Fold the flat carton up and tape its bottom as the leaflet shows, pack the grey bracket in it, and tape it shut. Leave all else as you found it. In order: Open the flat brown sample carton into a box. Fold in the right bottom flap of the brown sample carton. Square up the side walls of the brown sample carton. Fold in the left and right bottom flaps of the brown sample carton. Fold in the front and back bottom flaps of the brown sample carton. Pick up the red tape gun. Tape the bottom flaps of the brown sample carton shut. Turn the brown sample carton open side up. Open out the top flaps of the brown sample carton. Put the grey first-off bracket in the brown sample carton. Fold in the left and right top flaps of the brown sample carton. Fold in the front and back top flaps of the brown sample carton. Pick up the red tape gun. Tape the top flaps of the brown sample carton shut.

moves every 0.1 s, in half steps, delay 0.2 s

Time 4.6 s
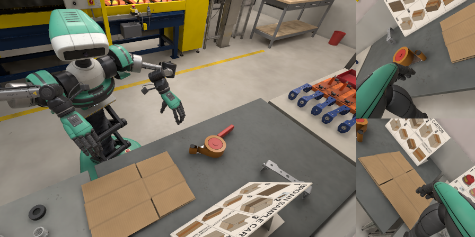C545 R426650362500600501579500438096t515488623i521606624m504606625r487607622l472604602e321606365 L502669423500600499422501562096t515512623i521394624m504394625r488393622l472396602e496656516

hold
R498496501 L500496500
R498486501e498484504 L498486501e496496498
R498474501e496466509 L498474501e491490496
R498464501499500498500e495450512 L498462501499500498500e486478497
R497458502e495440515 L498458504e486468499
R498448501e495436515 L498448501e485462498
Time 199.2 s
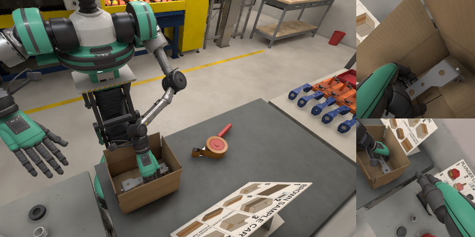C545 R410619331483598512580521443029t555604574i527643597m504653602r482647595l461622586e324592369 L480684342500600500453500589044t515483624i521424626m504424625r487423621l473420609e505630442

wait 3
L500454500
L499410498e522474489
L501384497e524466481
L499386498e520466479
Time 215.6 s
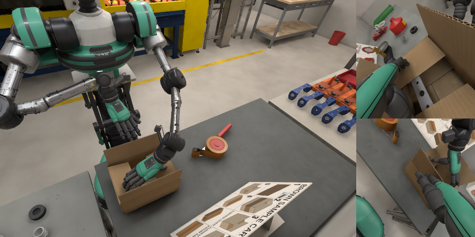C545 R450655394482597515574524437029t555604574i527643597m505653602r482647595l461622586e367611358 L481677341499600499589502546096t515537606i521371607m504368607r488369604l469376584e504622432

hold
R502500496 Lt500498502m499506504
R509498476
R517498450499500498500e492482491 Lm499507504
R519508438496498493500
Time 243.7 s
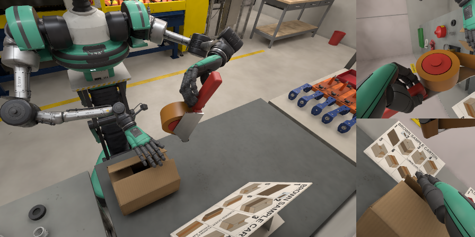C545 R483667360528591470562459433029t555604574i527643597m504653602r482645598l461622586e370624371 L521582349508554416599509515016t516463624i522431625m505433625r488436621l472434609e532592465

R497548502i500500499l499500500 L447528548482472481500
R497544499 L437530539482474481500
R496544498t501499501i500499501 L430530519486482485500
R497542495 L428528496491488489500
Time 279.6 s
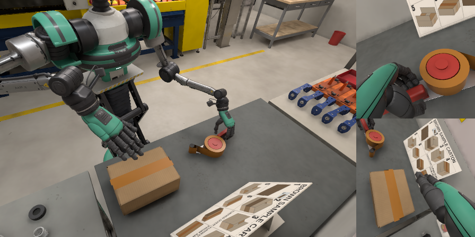C545 R457619342481598506593520470030t555604574i527643597m505653602r482645597l460623585e360581351 L571689413481597483433500574039t515481624i521426625m504426626r488425622l473423609e498644490

L504390502t500503500i500497500m500497500r500497500l500497500e512492481
L502390499t500509500i500491500m500491500r500491500l500492500e505492462
L499392498t500514500i500486500m500486499r500487500l500489500e506488452
L499392498t500517500i500484500m500483499r500484500l500488499e513482451
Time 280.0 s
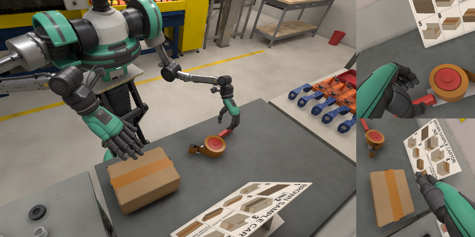C545 R457619342481598506593520470030t555604574i527643597m505653602r482645597l460623585e360581351 L573668414481597482433501574043t515482624i521424625m504424626r488424622l473421609e500643490

L500392500t500518500i500483500m500483500r500483500l500489497e516478449
L500394500t500515500i500484499m500483500r500482499l500489495e520474448
L500402500t500512499i500489499m500488500e523470452
L502436499r500493499l500493496e517478469
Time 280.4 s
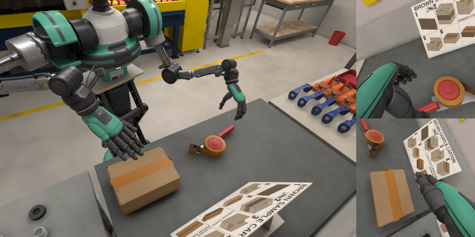C545 R457619342481598506593520470030t555604574i527643597m505653602r482645597l460623585e360581351 L572646414481597482433501574085t515503624i521403625m504403625r487403622l473406607e502640480

L502474499i500498500r500498500l499494497
Ll499494497
Ll499495497
hold
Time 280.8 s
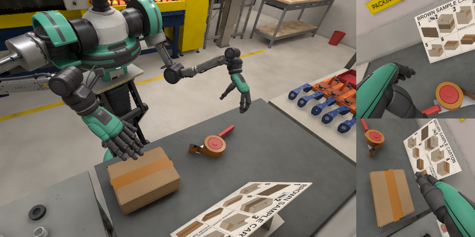C545 R457619342481598506593520470030t555604574i527643597m505653602r482645597l460623585e360581351 L572635414481597482433500574096t515512623i521395624m504394625r487393621l473400605e505636473

hold
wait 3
Ll499496498
hold
hold
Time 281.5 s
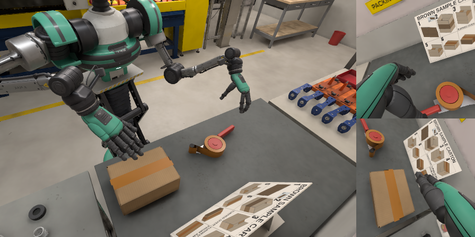C545 R457619342481598506593520470030t555604574i527643597m505653602r482645597l460623585e360581351 L573635414481597483433500574096t515512623i521396625m504394625r487393621l473399604e505636473

hold
hold
hold
hold
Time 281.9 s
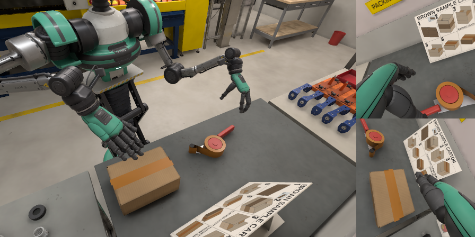C545 R457619342481598506593520470030t555604574i527643597m505653602r482645597l460623585e360581351 L573635414481597483433500574096t515512623i521396625m504394625r487393621l472395602e505636473

hold
hold
hold
hold
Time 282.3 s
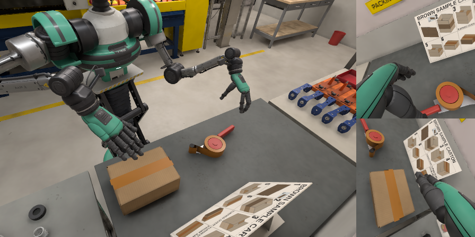C545 R457619342481598506593520470030t555604574i527643597m505653602r482645597l460623585e360581351 L573635414481597483433500574096t515512623i521396625m504394625r487393621l472395602e505636473

hold
hold
hold
hold
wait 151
done
